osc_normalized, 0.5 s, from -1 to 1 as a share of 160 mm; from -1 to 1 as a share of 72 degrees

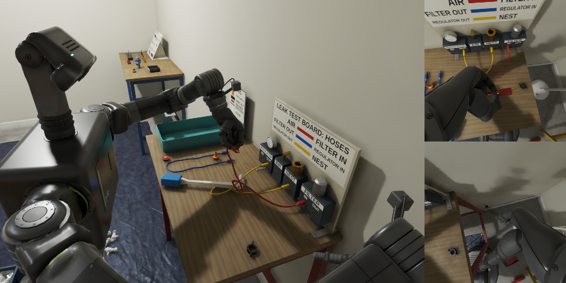R 571 -305 1053, -30 62 -72, 74 -32 -59, 96, tips 15 -12 123, 21 106 124, 4 106 125, -13 107 122, -28 104 102. L 436 86 1114, -23 -60 -77, -83 -30 48, 0, tips 19 -40 106, 20 -49 107, 6 -45 62, -10 -43 55, -22 -42 51. Base. Camera 258 -570 1549, 15 85 -51, 98 -18 0

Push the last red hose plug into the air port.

[0.000, 0.000, 0.000, 0.000, 0.000, 0.000, -1.00, 0.000, 0.000, 0.000, 0.000, 0.000, 0.000, 0.000, 0.000, 0.000, 0.000, 0.000, 0.000, 0.000, 0.000, 0.000, 0.267, 0.164, -0.173, -0.044, 0.151, 0.448, 1.00, 0.000, 0.000, 0.000, 0.000, 0.000, 0.000, 0.000, 0.000, 0.000, 0.000, 0.000, 0.000, 0.000, 0.000, 0.000, 0.000, 0.000, 0.000]
